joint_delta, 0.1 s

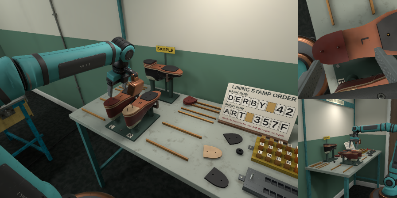R joints 17 -15 109 21 85 88, 510 -56 215, 10 33 -94, 96 -29 0, 87. Camera -123 -499 611, 78 34 -52, 36 -93 -7

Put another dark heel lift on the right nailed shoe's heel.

R547558449500502477500
